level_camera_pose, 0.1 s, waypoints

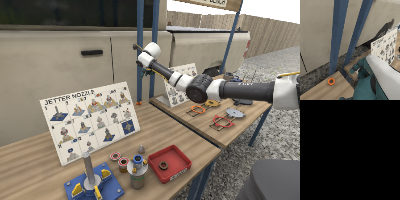R -24 307 897, -34 93 14, 38 0 92, 41, tips 15 9 124, 15 85 125, 7 43 74, -10 40 66, -22 40 59. Base. Camera 1377, 2 47 88, 100 -5 0
R494577474466593514538500592041t500500500i500500500m500500500r500500500l500500500 B500500500

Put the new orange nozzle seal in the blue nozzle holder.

B496460504
